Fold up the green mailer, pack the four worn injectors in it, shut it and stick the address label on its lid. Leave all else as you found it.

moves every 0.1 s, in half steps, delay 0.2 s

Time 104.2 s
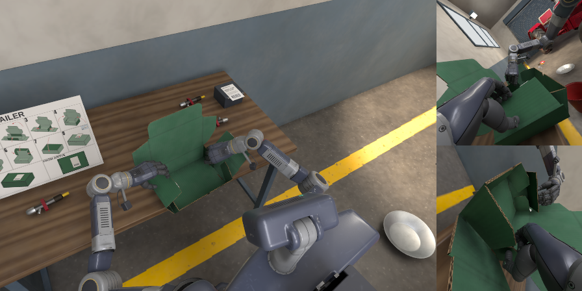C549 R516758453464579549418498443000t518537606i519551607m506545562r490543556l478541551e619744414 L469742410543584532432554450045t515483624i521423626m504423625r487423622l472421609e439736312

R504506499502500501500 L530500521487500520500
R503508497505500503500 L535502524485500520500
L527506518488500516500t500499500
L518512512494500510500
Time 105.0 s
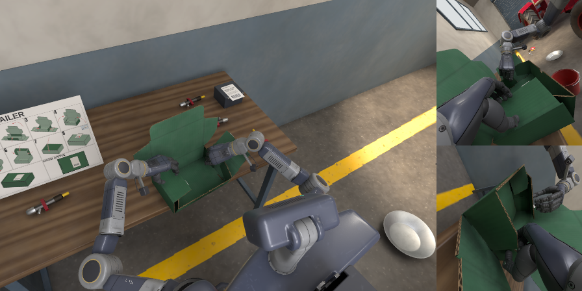C549 R516759453462577551418498443000t518537606i519551607m506545562r490543556l478541551e620745413 L476743416526594520424533444042t515481624i521424625m504423625r487423622l472421609e439726321

Lt500503501
Lt500504501
Rt501505498i501495496
R502502500t500502500i500498499 Lt500505501
R502496500t500499500i500501500
R502472500t500497500i500502500 Lt500506501
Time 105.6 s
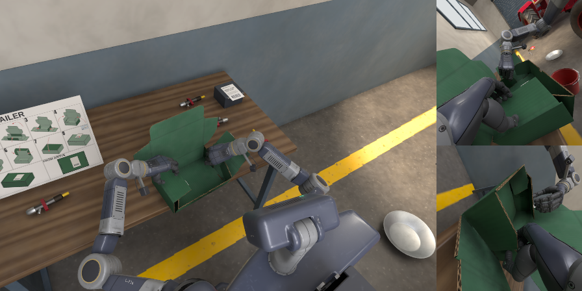C549 R516759453462577551418498443000t518537606i519551607m506545562r490543556l478541551e620745413 L476743416526595519424532443041t515480624i521424625m504423625r487423622l472421609e439726321

R503446497498500499500t500496500i499503500 Lt500506501
R517442487490500492500t500495500i499504500 L504518499t500506501
R533454475480500487500t499490501i498514500m500500502r500498504l500500503e509450520 Lt500507501
R543472468475500482500t499488501i498517500m500498507r500499503l500499503
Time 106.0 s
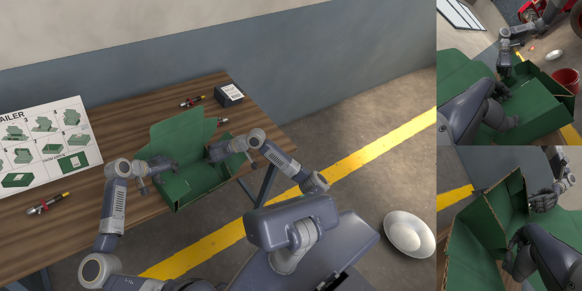C549 R518751452464579549418498443001t518534606i519554608m506545562r490543556l478541551e620740416 L476743416526595519424532443042t515481624i521424625m504423625r487423622l472421609e439726321

R547486467474500480500t499492501m500499508r500498507l501498506
R543494468477500483500t499496500m500498508r500499504l500499504 Lt500508501
R535496475480500487500m500500506r500500504l500500503
R519498487487500491500t500500499r500500502l500500502 L502518500
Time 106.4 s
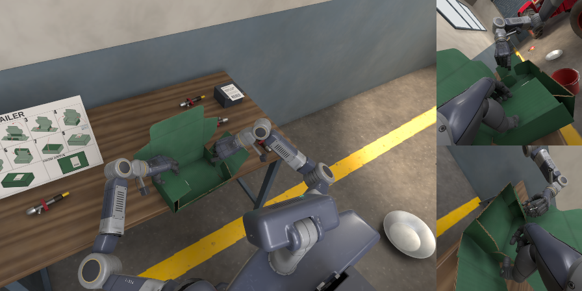C549 R528746445475591534418499443020t517523607i517571608m506543569r490541561l478540555e623733418 L476743416525595519424532443043t515481624i521424625m504423625r487423622l472421609e439726321

R505500497r500500502
R500500498r500500502 Lt500508502
Rr500500502l501500501 Lt500509502
R500502500r500499501
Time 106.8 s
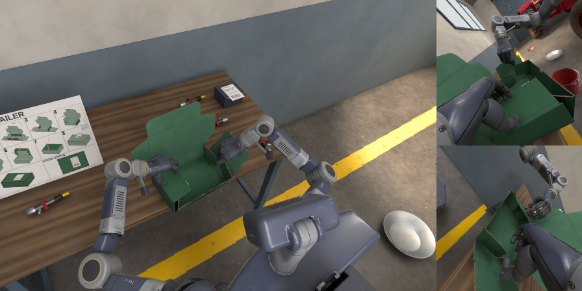C549 R531746442480594527417499444020t517522606i517571608m506543574r490541564l478540558e623731418 L476743416526595519424532443043t515481624i521424625m504423625r487423622l472421609e439726321

R498518499r500499501
R495534497l500499501e506518490
R497540497e505522488 Lt500510500
R497538497e505522488
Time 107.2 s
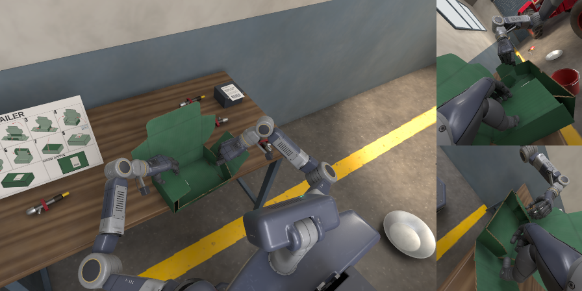C549 R531749441480594527417498444020t517523606i517571608m506543574r490540566l479540559e624733417 L477743416526595519424532443043t515482625i521424625m504423625r487423622l472421609e439726321

R497524497500498500500
Lt500510500
hold
hold
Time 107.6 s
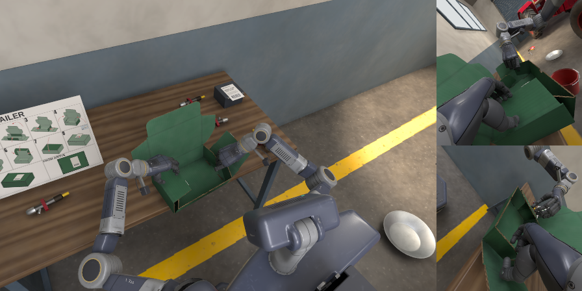C549 R531755441480594527418499443020t517523606i517571608m506543574r490540566l478539560e624736416 L477743416526595519424532443043t515482625i521424625m504423625r487423622l472421609e439726321

Rt500504500i500496500 Lt500510500
Rt501505500i501495500
Ri501495500
Ri501495500 Lt500510501
Ri500495500
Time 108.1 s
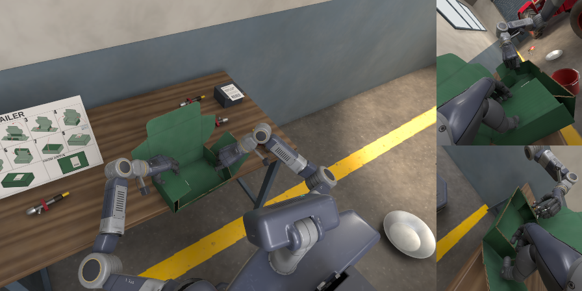C549 R531755441480594527418499443015t517526606i517568608m506543574r490540566l478539560e624736416 L477743416526595519424532443044t515482624i521424625m504423625r487423622l472421609e439726321

Rt500501500i500495500
Rt500503500i501495500
Rt500504500i501495500 Lt500511501
Rt500504500i501495500
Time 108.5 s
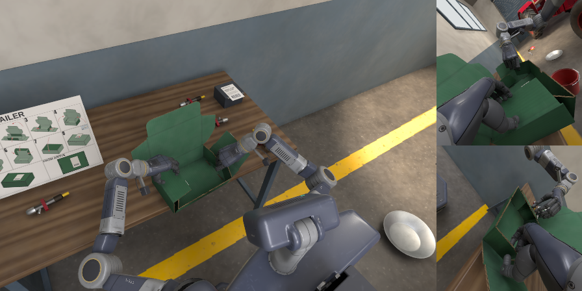C549 R531755441480594527418499443010t518528606i518562608m506543574r490540566l478539560e624736416 L477743416526595519424532443044t515482624i521424625m504423625r487423622l472421609e439726321

Rt500504500i500495500
Rt500503500i500495500
Rt500503500i500495500
Rt500503500i501496500
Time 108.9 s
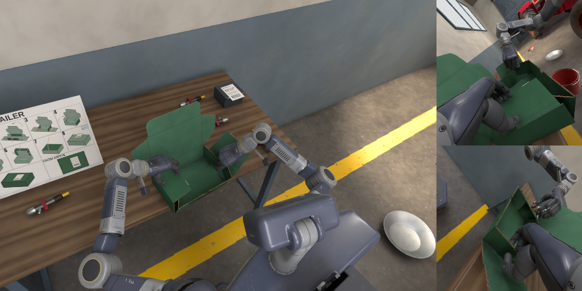C549 R531755441480594527418499443002t518533606i519556608m506543574r490540566l478539560e624736416 L477743416526595519424532443044t515483624i521424625m504423625r487423622l472421609e439726321

Rt500504500
R498500499t500500499i500499499 Lt500510501
R487504499497500497500t500502498i500497498m500500499r500500499l500501499
R477508500492500494500t501505496i501494496m500500497r500500497l501500497
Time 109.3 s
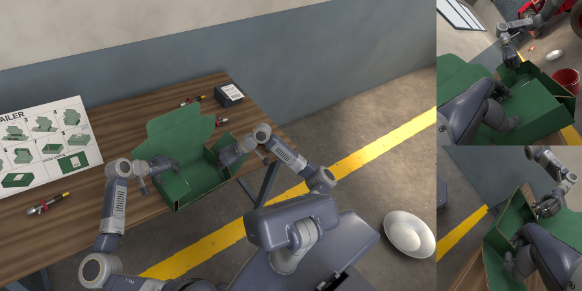C549 R531755441480594527418499443000t518536607i519552608m506543574r490540566l478539560e624736416 L477743416526595519424532443044t515483624i521424625m504423625r487423622l472421609e439726321

R474512503490500492500t501507496i501494496m500500497l501501497
R476514504490500492500t501508497i501494497m500500497r500500497
R483512504490500492500m500500497r500500497l501501497 Lt500510501
R489512505490500494500m500500497
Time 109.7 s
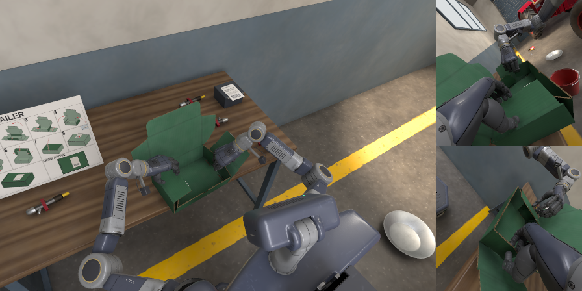C549 R526757441484596521418499443000t518535605i520550606m506544572r490540563l479539557e618734420 L477743416526595519424532443044t515482624i521424625m504423625r487423622l472421609e439726321

R492508502m500500497r500500497
Rm500500497r500500497l500500498 Lt500509501
Rt501509496m500500497l500500498
hold
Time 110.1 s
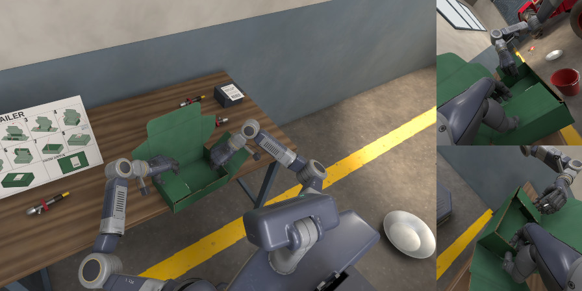C549 R524759442488598516418499443000t518535606i520549607m506546570r490540560l479540554e615734421 L477743416526595519424532443044t515483624i521424625m504423625r487423622l472421609e439726321

Rt501507497i501496498m500500498r500501499l500500499
R500498500t500502499i500498499m500500501r500501500l500500501
R500492500t500499500i500501500r500500501
R500466498t500497500i499502500
R494442493502500501500t500496500i500503500e495466514
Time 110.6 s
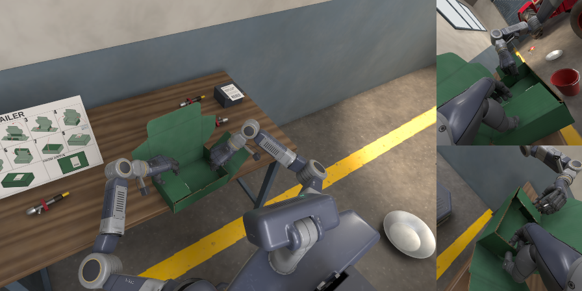C549 R524758442487598516418499443000t517535606i519550608m507546568r491541559l479540553e615733421 L477743416526595519424532443044t515483625i521424625m504423625r487423622l472421609e439726321

R475442475509498512500t500495500i499504500e498482507
R455456454514496523500t500494500i499511500m500500502r500500502l500500502e498508499
R444472442518494528500t500498500l501498503e496524493
R439482441518494530500t500502500m500500502e496532491
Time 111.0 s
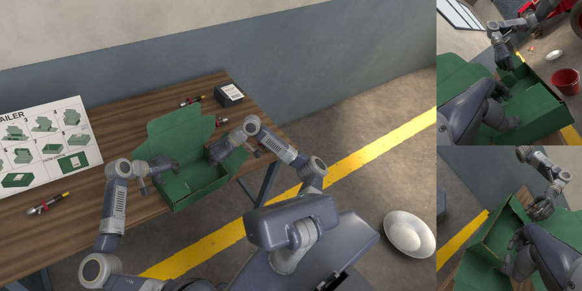C549 R519747437478595522419495441006t517529606i519556608m507546569r491540560l479540554e615731422 L477743416526595519424532443044t515483625i521424625m504423625r487423622l472421609e439726321

R437486440519494532500m500500502r500500502l500499503
R435488440521494532500m500498504l500500502 Lt500508500
R429492440520494528500r500500502
R422496439519494526500r500500502l500500501e461526500
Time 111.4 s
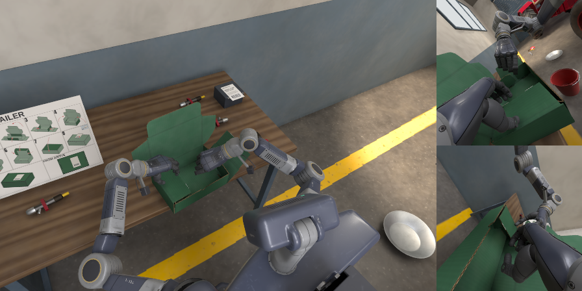C549 R504743424456583534424486436008t517531606i518563608m507545572r491540563l479538558e612738420 L477743416526595519424532443044t515483625i521424625m504423625r487423622l472421609e439726321

R417504441518496522500l500500501e450518505
R415512443517498516500r499500502
R428514453513500511500l500501501
R445516465508500508500
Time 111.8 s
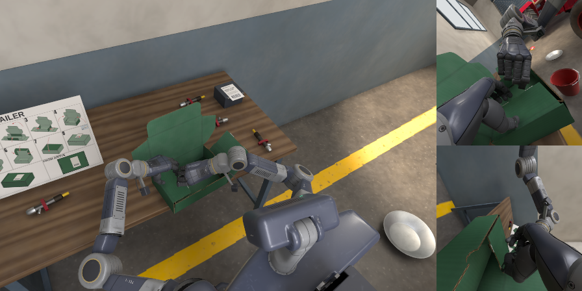C549 R485743412442569543429483432007t517531606i518563608m507544574r490540565l479538559e600742421 L477744416526595519424532443044t515483624i521424625m504423625r487423622l472421609e439726321

R468522481505500505500r500500501
R488526493 Lt500508501
R498526499
R502524500
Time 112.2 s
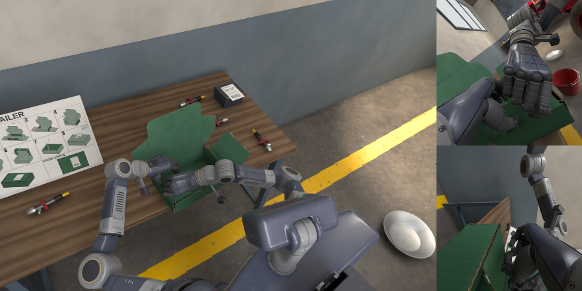C549 R477747407440565546429483431007t517531606i518563608m507544574r490540566l478539560e594746420 L477744416526595519424532443044t515483624i521424625m504423625r487423622l472421609e439726321

R502516500
hold
Rt504498502
hold
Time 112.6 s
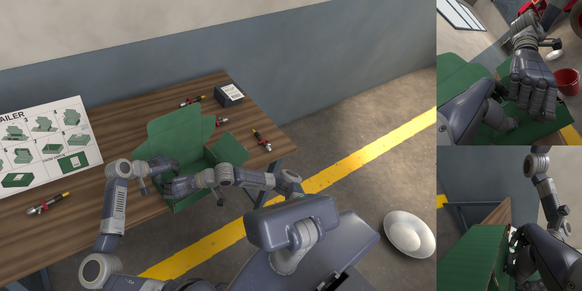C549 R477750407439565546430483431006t515532605i518563607m507544574r490540566l478539560e595748419 L477743416526595520424532444044t515483624i521424625m504423625r487423622l472421609e439726321

Rt505498502 L500512498500500500500
Ri499500501 L499498496495500505500t501507501
Rt506498503 L494484493490500511500
Rt506497503 L483490484488500516500t501504500
Rt507497503 L476508477487500520500t500496499e493466498
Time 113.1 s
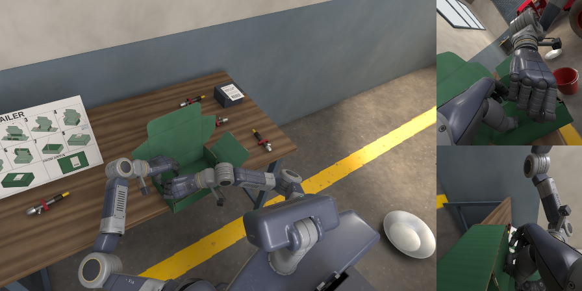C549 R477750407439565546430483431006t515532605i518563608m507544574r490540566l478539560e595748419 L476743416522596516423528443048t515487625i521424625m504423625r487423622l472421609e439723322

Rt507497503 L482528486489500515500t500494499e497484497
Rt507497503 L495542495492500510500e501500506
Rt507497503i500500499 L504544501e503512505
Rt507497503 L507538502499500502500
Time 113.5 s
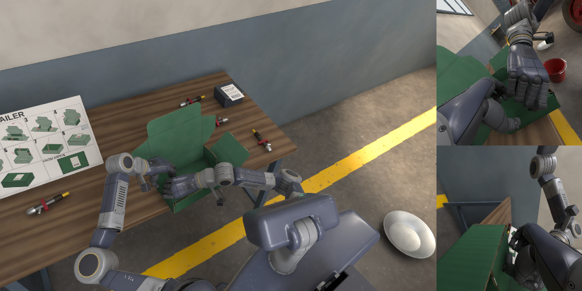C549 R477749407439565546430484431006t516532606i518563608m507544574r490540566l478539560e595748419 L472746412510599508421513441046t516485624i521424625m504423625r487423622l472421609e438719322

L505548503495500505500
L503558503i500497501m500497502
L502560501i500495502
Rt507499501 Lt499499500i500493503m500493503
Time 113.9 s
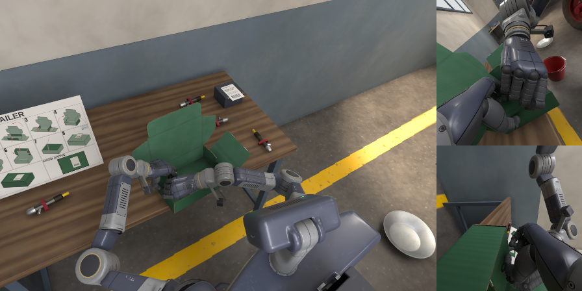C549 R477749406439564547430484431008t517530607i518563608m507544574r490540566l478539560e595747419 L474749413510599509421513440040t516483624i521428623m504428623r487423622l472421609e439721323

Li500491504m500492504
Rt507500501 Li500490504m500491504
L498556500i500489504m500490505
Rt507501501 L498546500i501488503m500490504
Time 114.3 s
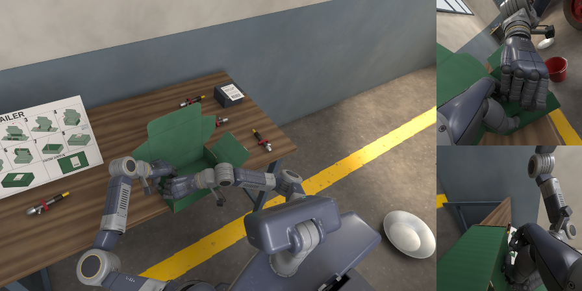C549 R477749406439564547430484431009t517530607i518563608m507544574r490540566l478539560e594748419 L474749413512599510421515440040t515484624i521429623m504428623r487423622l472421609e439721322

L500532502i501487503m499490504
L503520503492502508500i501487502m499490503
Rt507501501 L503510503i500488502
L500506500495500505500t500498500i500493499m499493503l500501500
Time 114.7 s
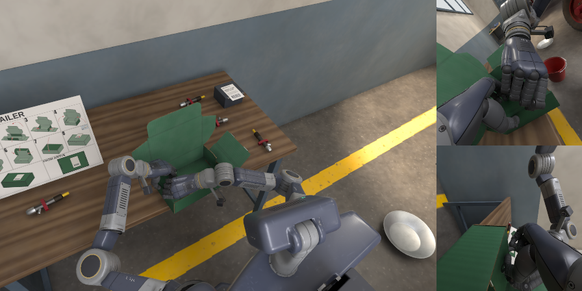C549 R477749407439564546430483431008t517531607i518563608m507544574r490540566l478539560e595748419 L473749413511599508421513441045t515483624i521420627m504426624r487423622l472421609e439721323

Lt501487498i499503499m500501501
Lt502475494i499512498m500507499
Lt504463487i499520497m500511497
Rt506499502 L502504500498500500500t503469491i500513498m500510498
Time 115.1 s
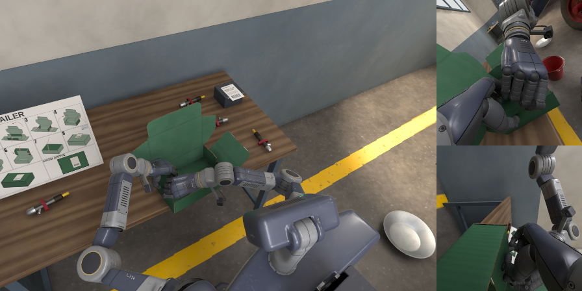C549 R477749407439565546430483431006t518532606i518563608m507544574r490540566l478539560e595748419 L473748413509599507420511441047t515481624i521415626m504423625r487423622l472422609e439720323

Rt506499502 L502488500501500496500t502476494i500505499m500512498r500503500l500503500e498490499
Rt506499502 L502468500506500492500t501485497i500501500m500506500e496492493
L509456502511500487500t501493499i500494501m500500501
L509466502512500484500t499519503i500495501m500491502r500498500l500497500
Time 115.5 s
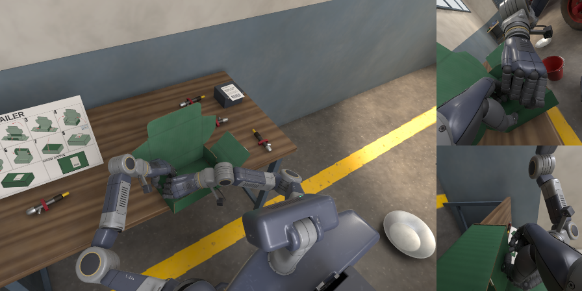C549 R477749407439565546430483431007t518531606i518563608m507544574r490540566l478539560e595747419 L472747413511599508421514441024t516470623i521429624m504432623r487425622l472423609e438719322

L510482506512500482500t499520504
L507494504508500490500t499515502
hold
Rt506498503
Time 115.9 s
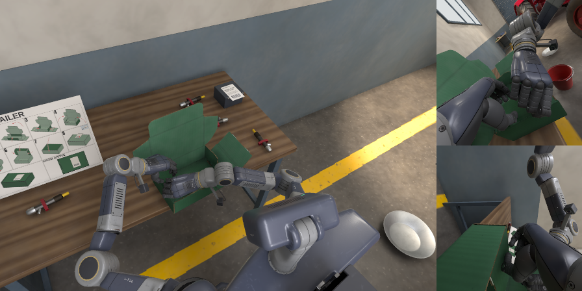C549 R477749407439565546430483431006t518532606i518563608m507544574r490540566l478539560e595747419 L475741414522596516423528443041t515480624i521423625m504425625r487424622l472421609e438723321

R500500498500500500500t506497503
hold
Rt504497502
hold
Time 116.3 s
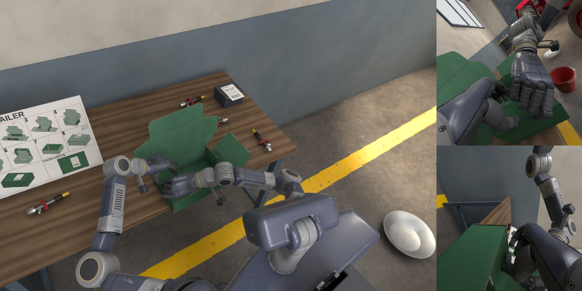C549 R477749407439565546430483431007t520532607i518563608m507544574r490540566l478539560e594747419 L475741414523596517423528443044t515482624i521423625m504424625r487424622l472421609e438723321

Rt502498501
hold
R504512499t501498501 L504500501501500498500
R506520499500500498500 L507500502504500493500
R506520499t502497502 L507506502504500493500
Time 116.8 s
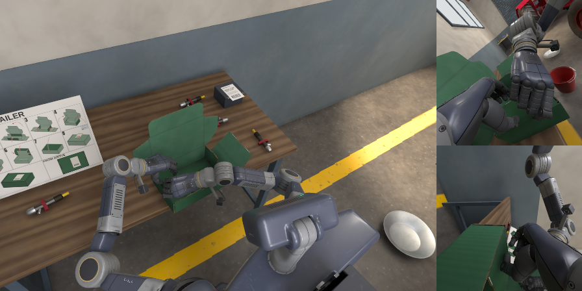C549 R477749407439564546430483431007t519532606i518563608m507544574r490540566l478539560e595747419 L475741415523596517423529443044t515483624i521423625m504424625r487424622l472421609e438723321

L502516501503500497500
L502520500
L502520500
R504496499t505495503 L500516500
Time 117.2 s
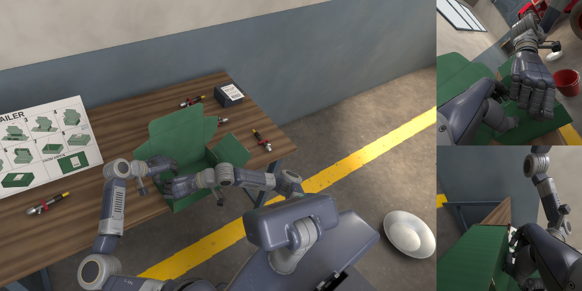C549 R477750407439564546430483431006t516533606i518563607m507544574r490540566l478539560e595748418 L476743415526594520424533444044t515483624i521423625m504424625r487424622l472421609e439727320

R507470502497500497500i500500501
R528460522490500492500 Lt500503500
R558466541482500486500t499501499 Lt499504501
R577476550477500483500t497503498 Lt499505501
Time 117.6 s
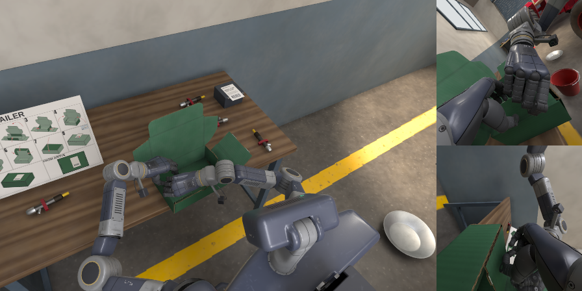C549 R480745409441568544429483431010t521528608i518563608m507544574r490540566l478539560e596744421 L476744415526594520424533444041t516479624i521423625m504424625r487424622l472421609e439727320

R581484549475500482500 Lt499505501
R574494547474500478500t498502499e542476502 Lt499505501
R565504545475500475500 Lt499506501
R556512539477498475500
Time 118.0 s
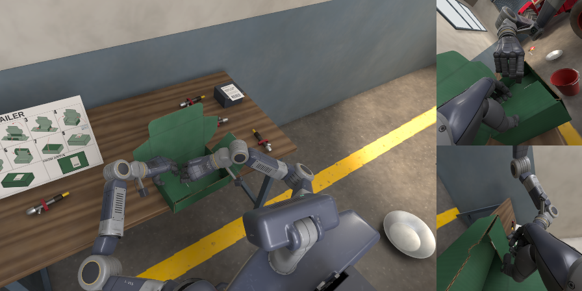C549 R497742419452583530427481435008t518531607i518563608m507544574r490540566l478539560e607739421 L476744415526595520424532444042t516481624i521423625m504424625r487424622l472421609e439727320

R546518534479498474500
R541520533478498473500 Lt498506501
R541520531478498473500 Lt498507501
R540520529481498474500e497474511
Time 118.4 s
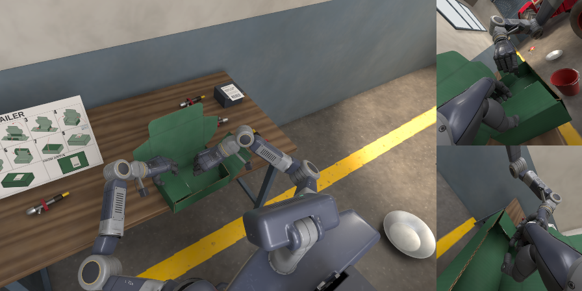C549 R509746427469594514424484437007t518531606i518563608m507544574r490540566l478539560e609735422 L476744415526595520424532443042t516481624i521423625m504424625r487424622l472421609e439727320

R540518529481498474500e495472512
R536514526481498476500e490476511
R528510522484498479500 Lt498508500
R518504514491500488500
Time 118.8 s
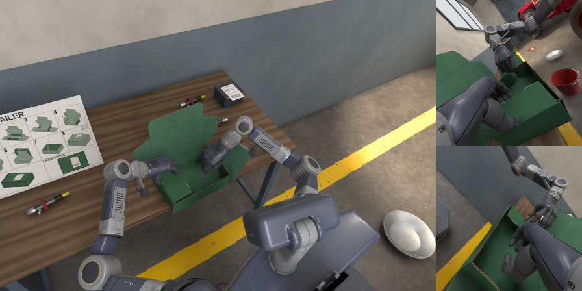C549 R518750432488599499423489438007t518531606i518563608m507544574r490540566l478539560e608730425 L476743415526595520424532443043t515481624i521423625m504424625r487424622l472421609e439727320

R507502504497500495500
hold
Lt498508501
hold
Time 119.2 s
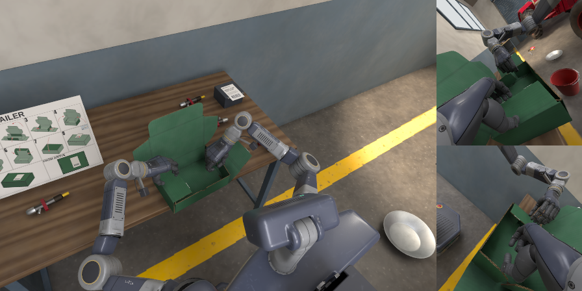C549 R521751434494600494422491438007t518531606i518563608m507544574r490540566l478539560e607728425 L476744415526595520424532443044t515482624i521423625m504424625r487424622l472421609e439727320

Rt506503502i499504503m499500502
Rt528517501i498522510m499502519r500498508l501499503
Rt543534493i502557504m497536548r498516541l499502522
Rt541549479i507566492m496589539r493563553l491529543 Lt497508501
Rt518554467i510555480m499606506r493596528l481572530
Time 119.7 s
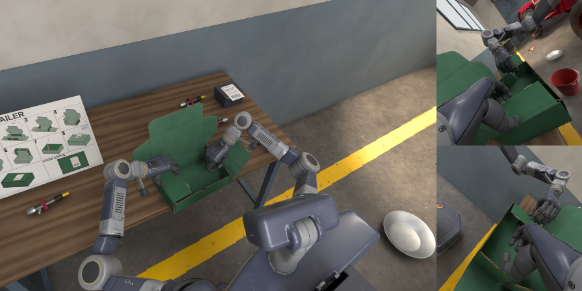C549 R521751434494600494422492438006t534539609i516576616m506543586r490538571l479539562e607728425 L476743415526595520424532444044t515482624i521423625m504424625r487424622l472421609e439727320

Rt495544471i508528482m501577480r494590491l483577506
Rt488525483l488552486
Rt493510493i502504496m501507493r500515488l498520487
Rt496503499r500505496l500506494 Lt498509500
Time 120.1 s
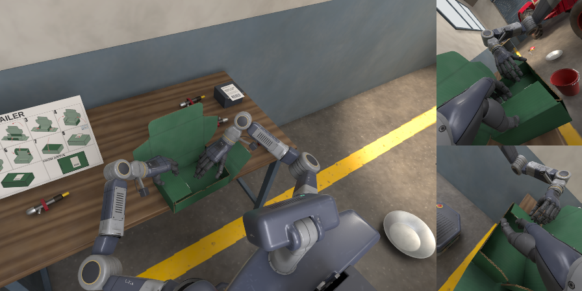C549 R521751434494600494422491438032t563599576i526641599m504650606r482635606l461610596e607728425 L476743415526595520424532444044t515482625i521423625m504424625r487424622l472421609e439727320

R494502501507496502500t498501501r500503498l500504496
R487506505514490507500m500500499r500502498l499503497
R479510507521484509500r500501499
R474514511525480510500r500500499
